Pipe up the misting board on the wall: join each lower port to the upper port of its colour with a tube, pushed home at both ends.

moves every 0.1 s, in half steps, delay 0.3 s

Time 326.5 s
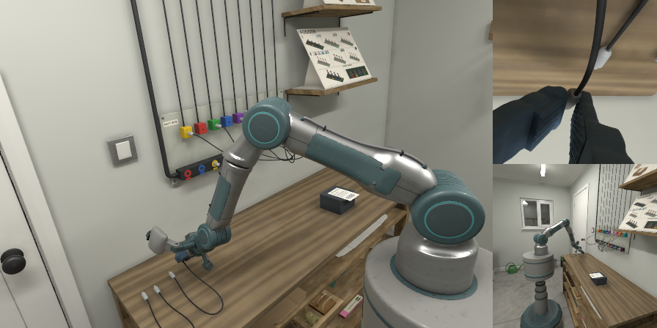C521 R427663466439564546426474438009e512539421

hold
hold
hold
R504496502
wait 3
R512474497500498498500
R521448492500496498500
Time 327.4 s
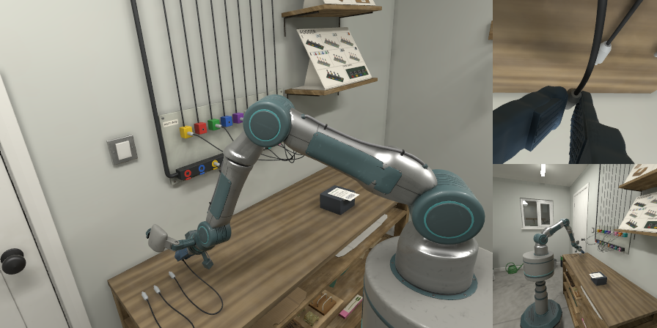C521 R427662466439564546426474438009e512538421

R533416487498494498500
R541402484498492496500
R543392484500492496500
R542392482500492498500
R542392482500492500500
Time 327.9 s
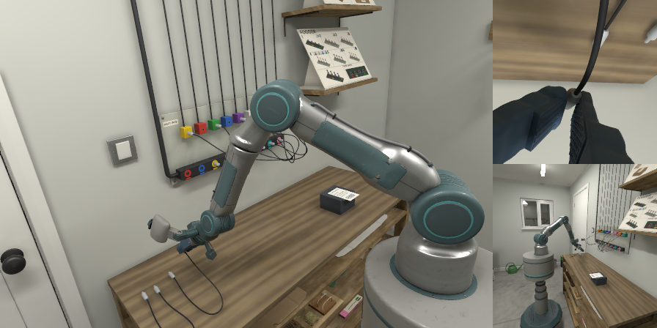C521 R432648464438565543428475435009e521525419

R543392484500492502500
R543392484502492502500
R541390484502492502500
R540390482504492504500
R542390482505492506500
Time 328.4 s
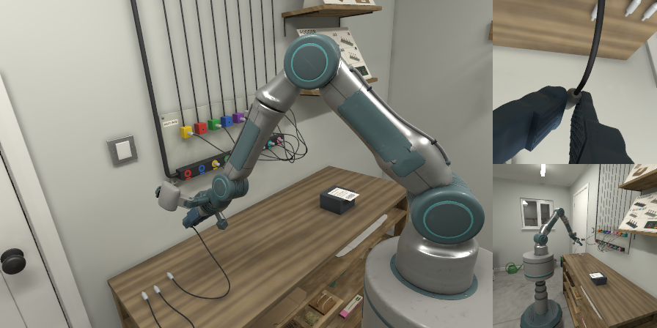C521 R443622459435565539433475430009e540504414

R543392484505492506500
R543390488505492506500
R545392492507494507500
R552394495507496507500
R559398504509496505500
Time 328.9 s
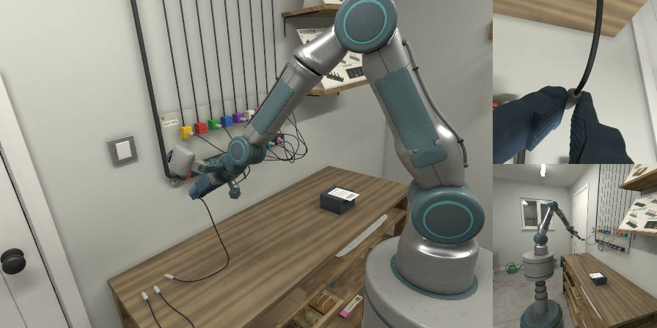C521 R453594455430561537439476424009e564491406

R566404516508498503500
R573416529508502503500
R580426540508508503500
R586440554508512501500
R589454566508514497500
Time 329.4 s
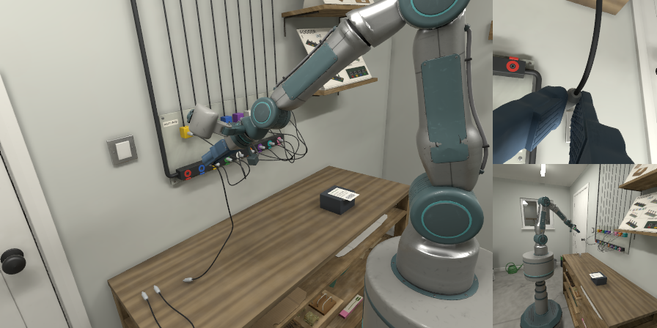C521 R468570457426555539442478421009e589484397

R588468576506516495500
R585478586503516492500
R574488597503516490500
R556496605503514488500
R514514603501508486500
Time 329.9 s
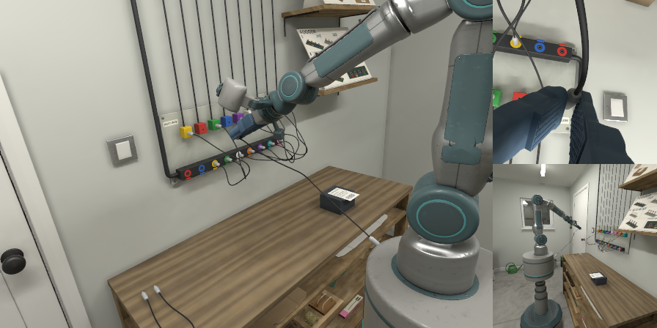C521 R489558473432554550434484427009e602484389

R471528595498502484500
R438540586496498484500
R425540578497494488500
R422536570499492490500
R422534570501492490500
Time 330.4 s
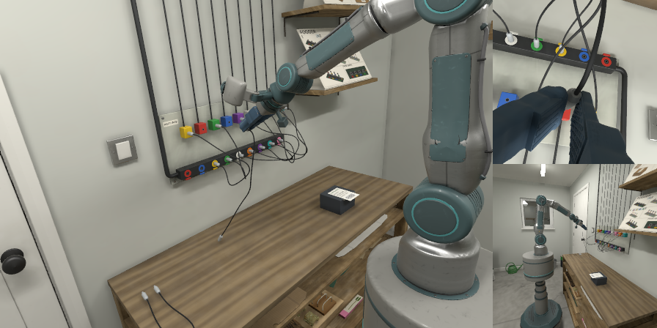C521 R488562497442562552429492430009e588485402

R423534572501492492500
R427532573503492492500
R441526560
R460516540504496498500
R480506518502498500500
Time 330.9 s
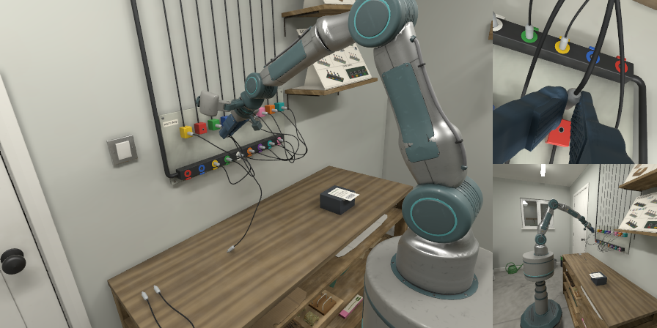C521 R469572516445568548433498426009e568493422

R492500505
hold
hold
hold
hold
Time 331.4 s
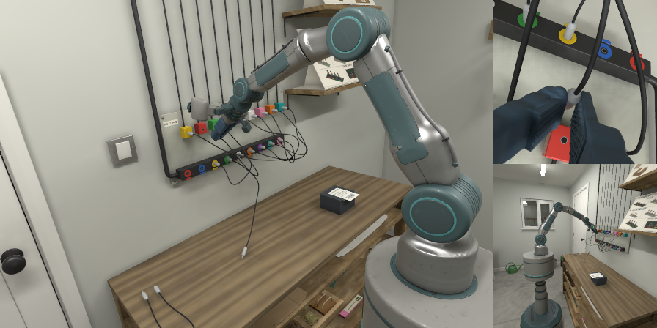C521 R463574522445568548434500425009e563497428

R500498498
R500498496
hold
hold
hold
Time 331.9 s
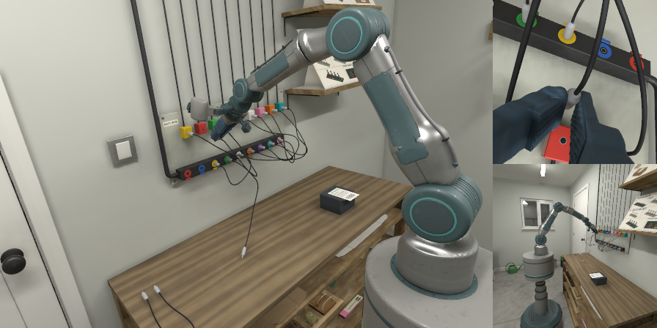C521 R463574522445568548434500425009e562497428

R494488501
R484476504
R473462507
R469458509
R471468511
R477484514
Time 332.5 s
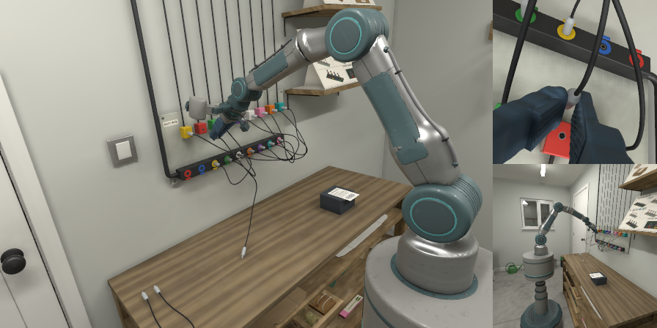C521 R461572523445568548434500425009e561498428

R482494518
R484496520502500502500
R487498515
R487498513
hold
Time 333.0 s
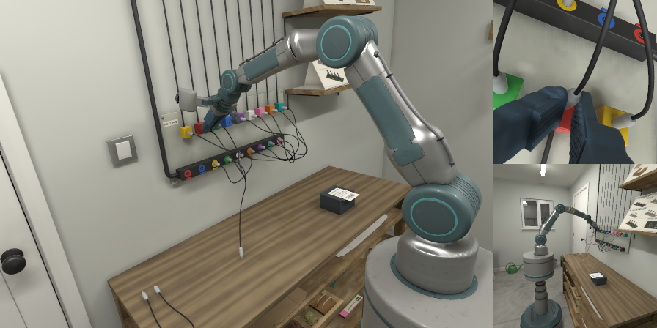C521 R454567527445568548434500425009e557501432

hold
hold
R496498504
R502498500502500502510
R504498498
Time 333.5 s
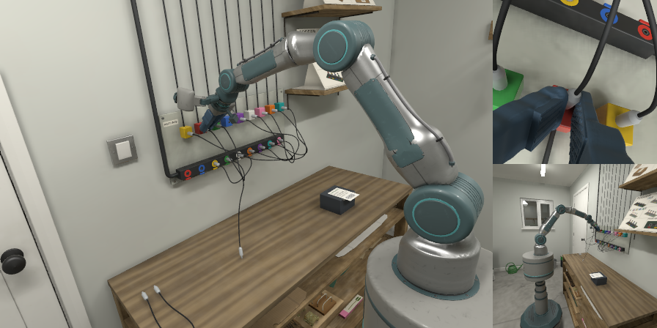C521 R453567527445569548434500425008e555503433

hold
hold
hold
hold
hold
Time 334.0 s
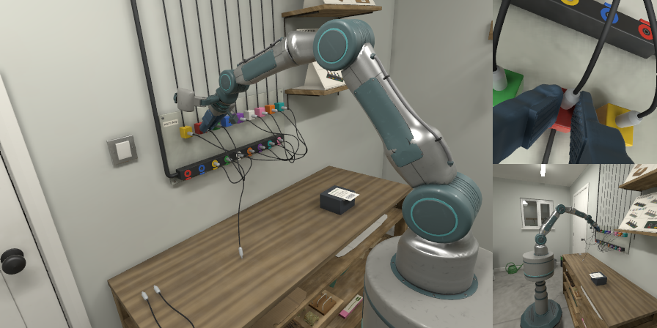C521 R453567527445568548434500425019e556502432

R505506493500502500500
R507516491500504500500
R509518491500506500500
R509514493500506500500
R506508495
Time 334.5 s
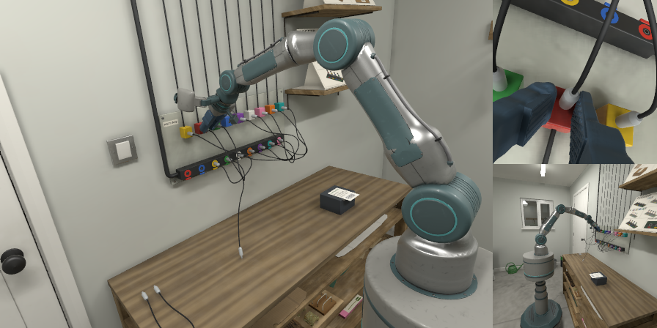C521 R453568527445568549433500425019e557501431

R504502496500502500500
hold
hold
hold
R502498500500500500481
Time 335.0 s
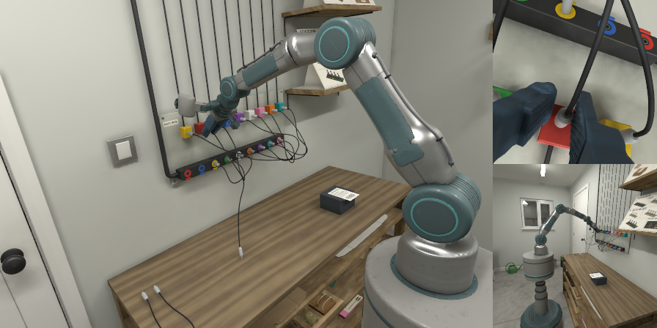C521 R455571526447568551431500428019e557501430

hold
hold
hold
hold
hold
R500496502
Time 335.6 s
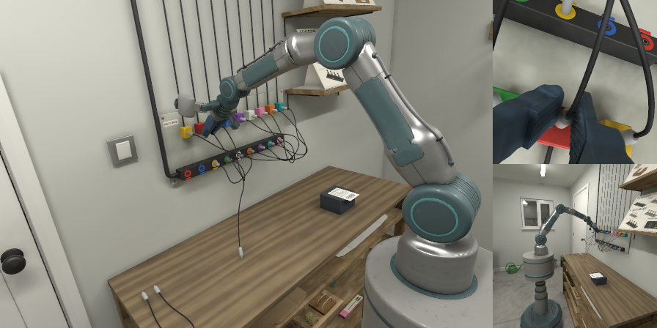C521 R455571526447568551431500428012e557501431

R495498507
R487500515
R482502522
R475502529
R471504531502500502500
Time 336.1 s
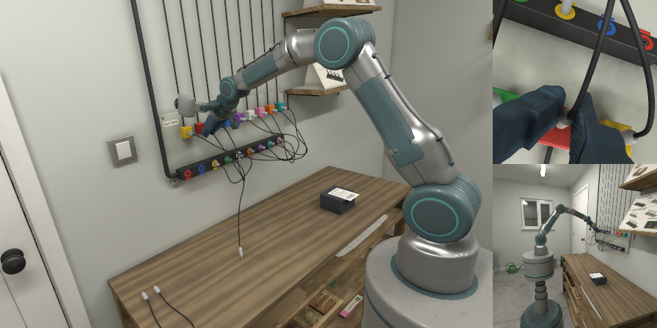C521 R454571526447568551431500428011e556502431

R469506533
R473506529
R480504520
R493500507
R500498500
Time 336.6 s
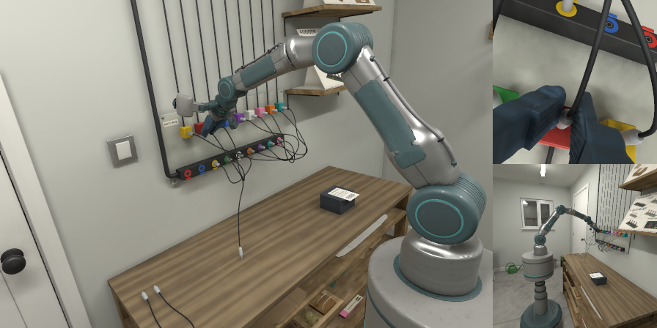C521 R454571527448569551430500429011e553504433

hold
R500498500
hold
hold
R498498500500498500514
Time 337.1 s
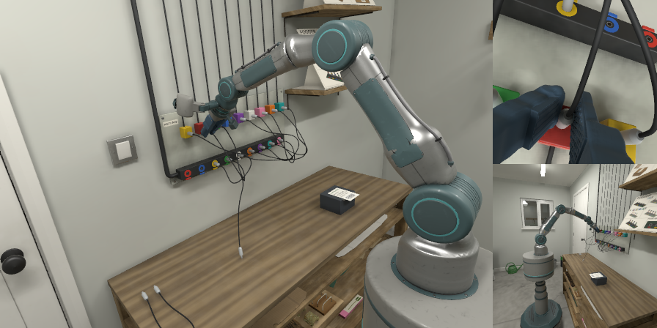C521 R454571527448568551430500429011e555502432

hold
hold
R502498500
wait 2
R506492495
R507488491
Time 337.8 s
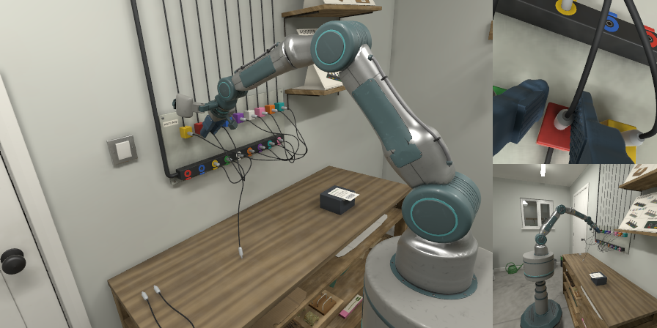C521 R453572527448568551431500428025e555502432

R514476481
R525462469
R540460452500500500526
R554474437498502500500
R561502426496504496500
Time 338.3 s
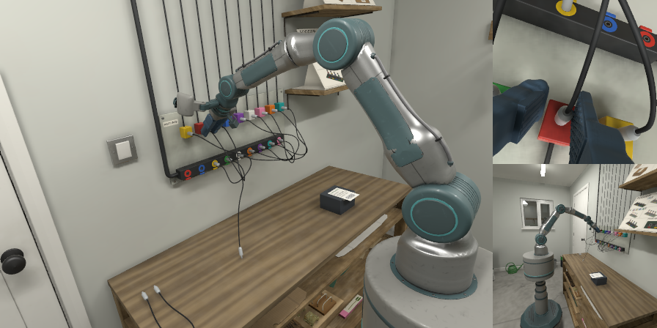C521 R455569525447568551431500428025e558499429

R561530422493504493500
R559550420491504491500
R558556418489504491500
R560556418489504491500
R560556418491502491500
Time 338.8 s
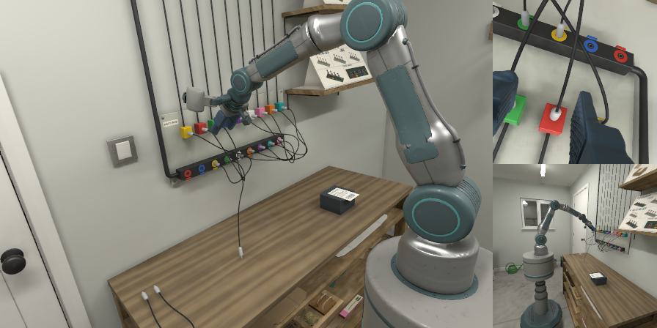C521 R469568508450571550429500430051e570491416

R558558418491500491500
R559560420491500491500
R553566423489502491500
R547574425489502491500
R540584432489500489500
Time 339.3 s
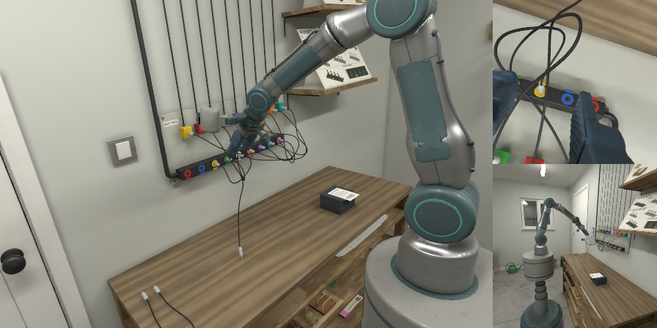C521 R484583488456578546428500431051e579487407

R532590437489498487500
R523598446487500487500
R514604454485500487500
R503608464487500487500
R493608473487500487500
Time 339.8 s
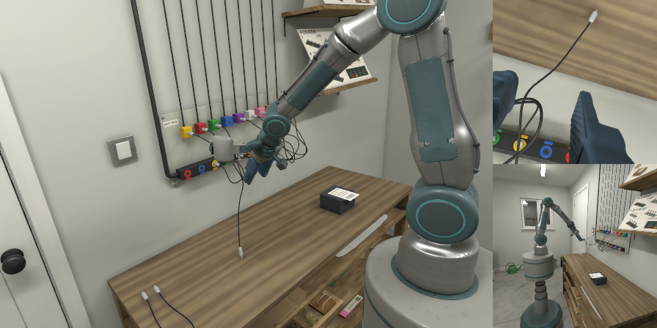C521 R494604471464585539427500431051e576487406

R490596479489500489500
R493574487491500493500
R497544492496500496500
hold
R502502498
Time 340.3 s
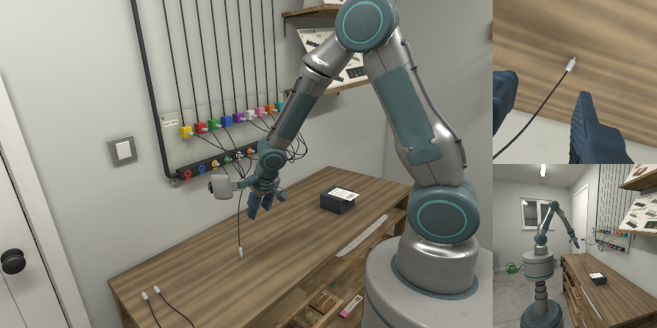C521 R493630463474592529427501432051e558495416

R502498498
hold
hold
R502522504496502496478
R503548510491504491500
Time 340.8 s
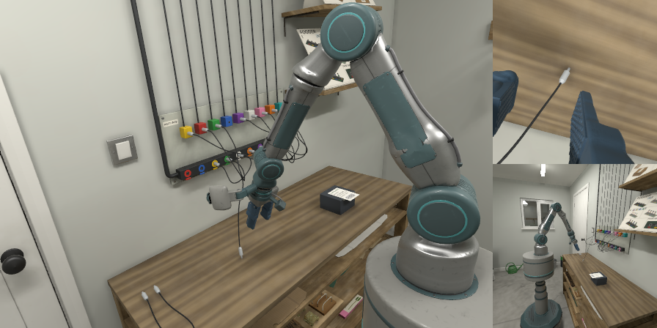C521 R493635463475593528427501432051e556496417

R500580518485508485500
R495594527480510484500
R485598536477512488500
R474588545475514494500
R457566558476514504500
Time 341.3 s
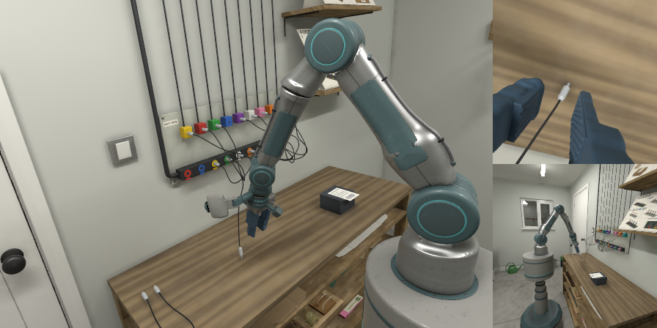C521 R492649466484597520424501435029e545506426

R444544566481512514500
R447518559488508517500
R462504542493506515500
R478494522
hold
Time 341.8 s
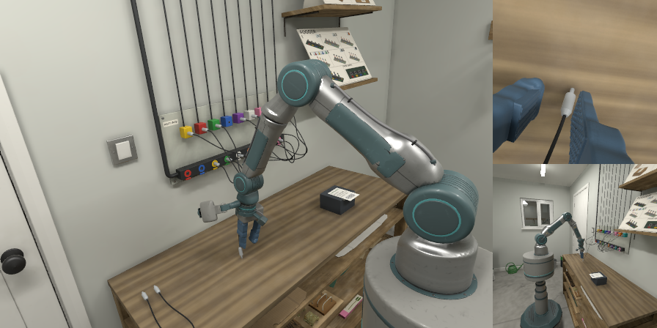C521 R481665480482598503418487445029e536524443

hold
hold
hold
hold
R500512500502500502500
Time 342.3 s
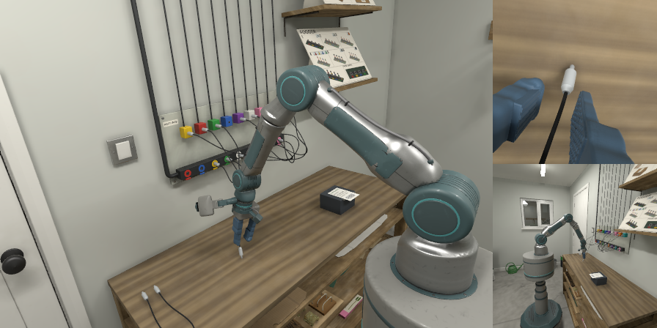C521 R478665483479598502417483446029e536525445

R496528500504500502500
R494542501504500502500
R492542501504500502500
R496532500
R496518500
hold
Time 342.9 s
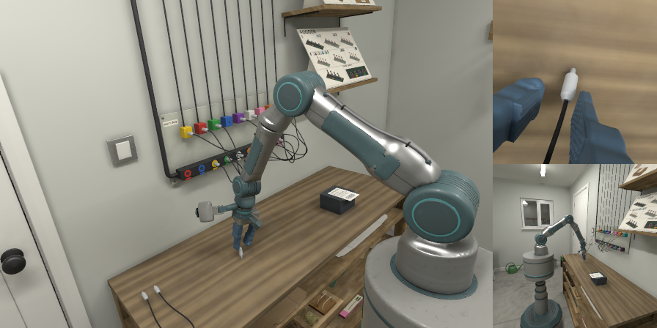C521 R477673484478597505418484446029e532530447

hold
hold
R502498498500500502470
hold
R502498500500500500500
hold
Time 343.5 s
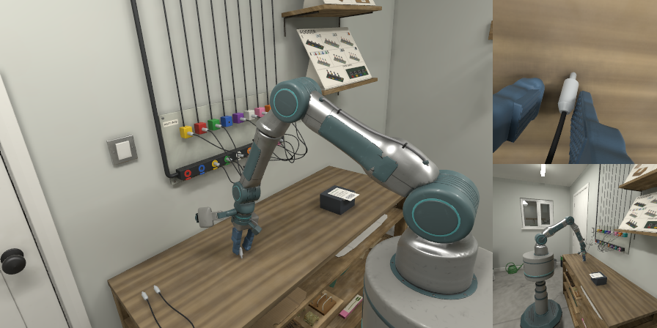C521 R476675484478597505418484445029e531532447

hold
hold
R502494498
R502486500
R502476502
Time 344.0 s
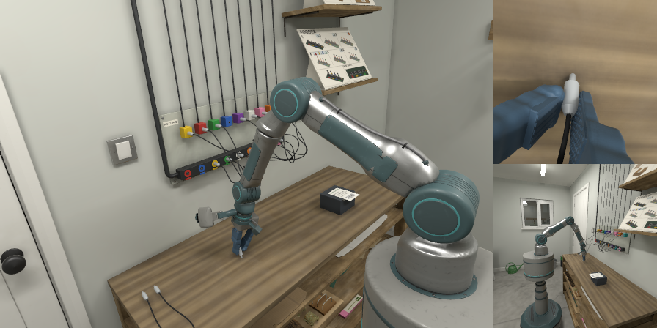C521 R476675484477597505418484445012e531532447

R502466502
R500466502
R500474502
R500484502
hold
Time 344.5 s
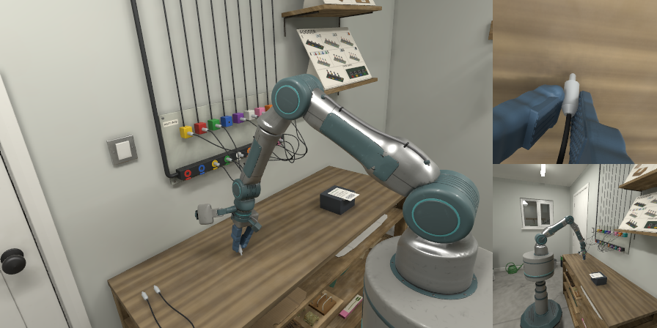C521 R476670484477597505418484445012e533529446

R502496500
hold
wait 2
R511480485508498503500
R521462468517496506500
R531440451525492510500
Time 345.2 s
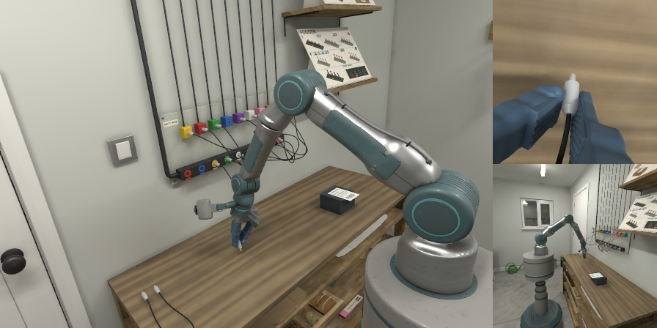C521 R476668485477597505418484445012e534528446

R537430444529490513500
R535428446532488515500
R530434453532490517500
R521442464532490517500
R512444475532490519500
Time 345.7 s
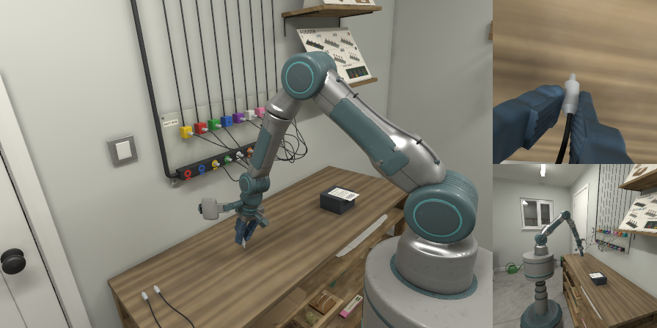C521 R482656475469593522422488438012e541511432

R503446486532490521500
R493450493530490523500
R484454504530492523500
R475456512530494523500
R464460522529496525500
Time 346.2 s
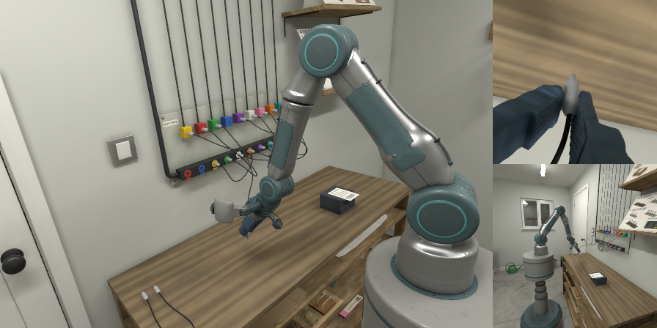C521 R485641468451576542430495429012e547503422

R457464530529496527500
R450470541529496527500
R446474547529498527500
R444476550529500529500
R444476550529500529500
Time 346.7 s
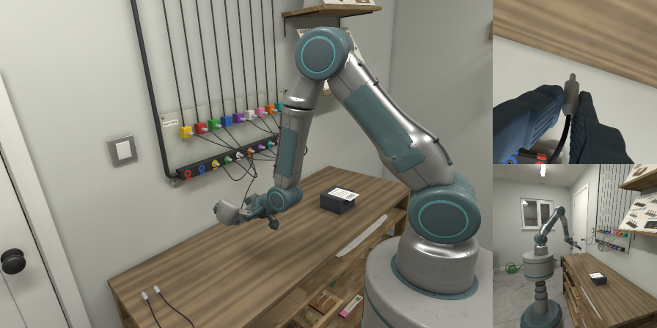C521 R476632473435552555435499424012e540508425

R448476547529498529500
R452476545527498530500
R458474540527500532500
R461472538527500532500
R463470536527500530500
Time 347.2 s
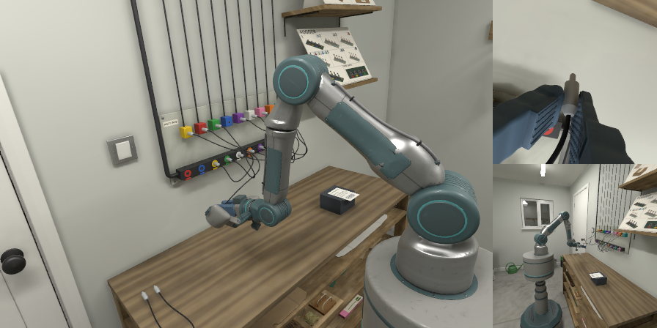C521 R461626485425519563436502423012e529523433

R465468535525500530500
R467464533525500532500
R469460531525500532500
R471458529525500530500
R476456526525500530500
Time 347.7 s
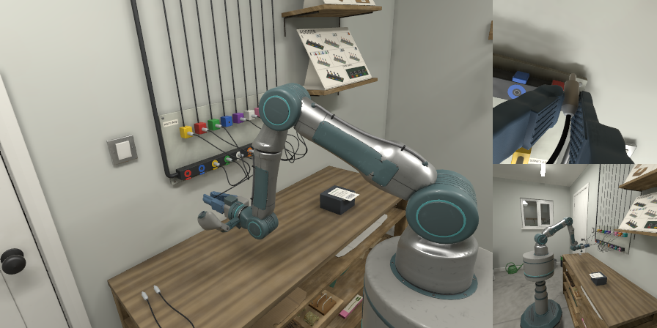C521 R451619495425485564435502424012e521539441

R482454522525500532500
R488454517523500530500
R493464511518500524500
R497474506514500517500
R500484502509500509500
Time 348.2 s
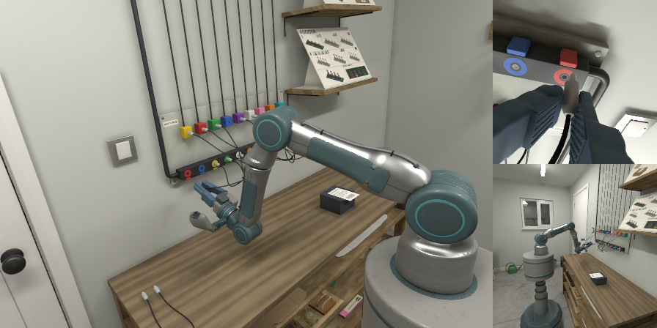C521 R443609502433452557435501424012e517553445

hold
hold
hold
hold
hold
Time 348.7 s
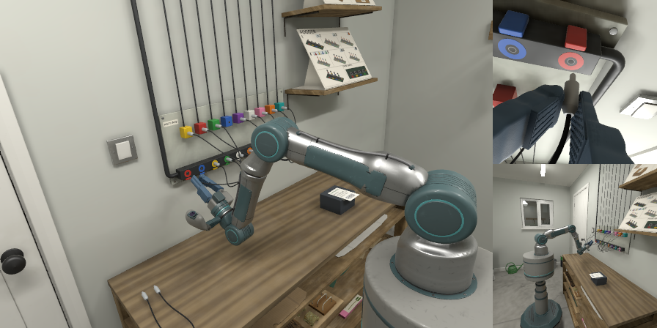C521 R442605503439440552435501424012e517558447

R504496500
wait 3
R497490508498502500500
R490482517
R484478522
R482484522
R482492522
R484496520
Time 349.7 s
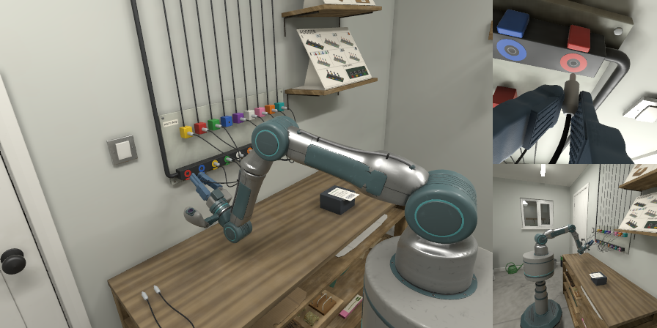C521 R440602506440441553434500425012e517557447

R487498515
R491496509
hold
hold
hold
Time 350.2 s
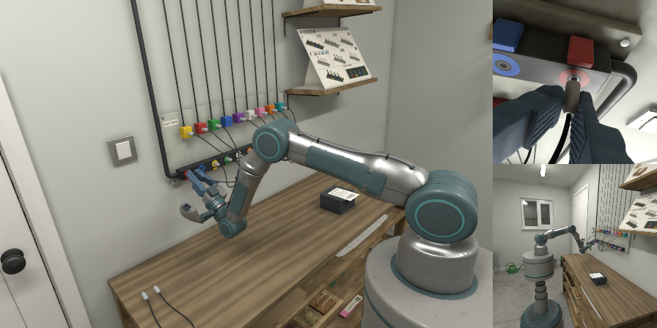C521 R437601510440441553434500425011e517559448

R493496509500504500500
R489494511500510500500
R486492517
R480488524
R477486528
R477484528
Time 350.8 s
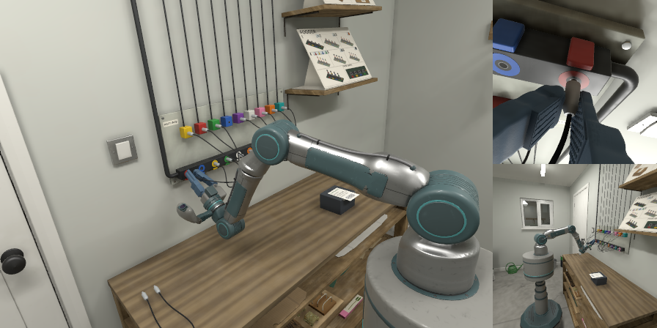C521 R436601510443441557430500429011e516560447

R475484529
R476486526
R487490515
R498496502
R502498500
